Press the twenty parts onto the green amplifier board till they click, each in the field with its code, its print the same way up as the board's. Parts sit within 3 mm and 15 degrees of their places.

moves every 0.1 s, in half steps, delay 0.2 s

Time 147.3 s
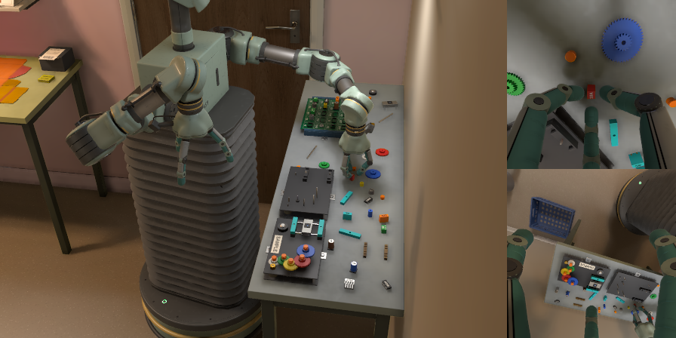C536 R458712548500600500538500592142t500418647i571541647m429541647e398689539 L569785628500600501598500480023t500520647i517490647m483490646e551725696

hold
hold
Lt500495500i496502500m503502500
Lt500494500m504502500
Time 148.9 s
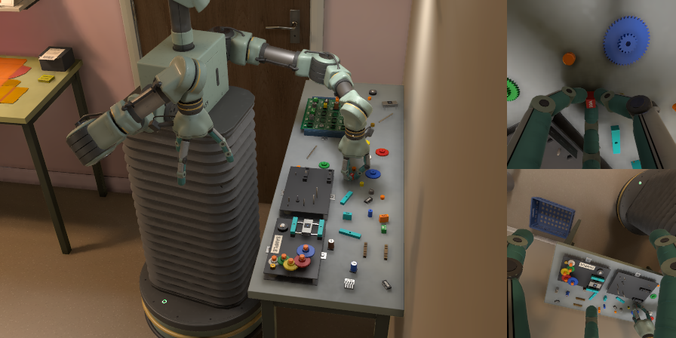C536 R458712548500600500538500592142t500418647i571541647m429541647e398689539 L568787628500600501598500480011t500512647i512492647m488493646e551726697

Li495505498m505502498
hold
hold
hold
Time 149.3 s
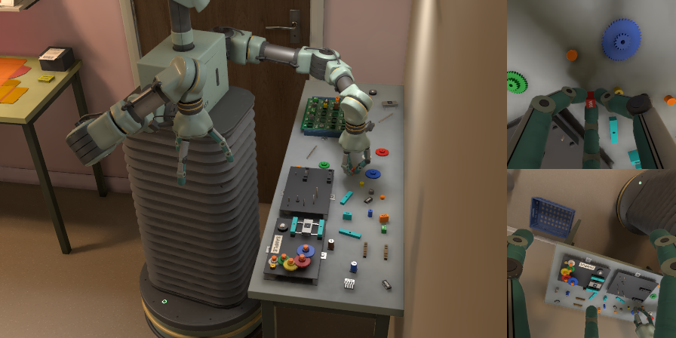C536 R458712548500600500538500592142t500418647i571541647m429541647e398689539 L569782628500600500598500480011t500512647i512492647m488493646e551722697

L497486510498514500500
L497478520498530498500
L496474538498548498500
L493476556500562498500
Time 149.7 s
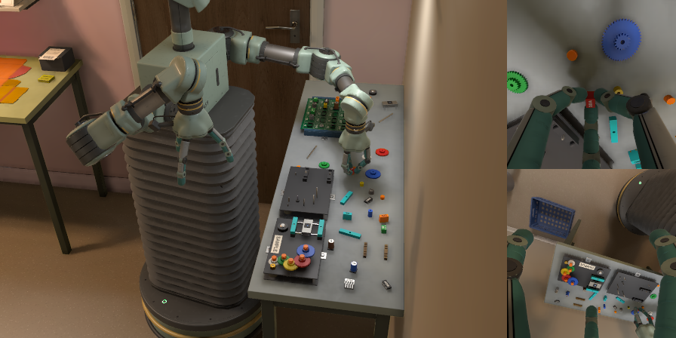C536 R458712548500600500538500592142t500418647i571541647m429541647e398689539 L568781628500600500598500479011t500512647i512492647m488493646e551722697

L489482573500574500500
L489484583500582500500
L489486587500586500500i494505496
L488488589500588498500
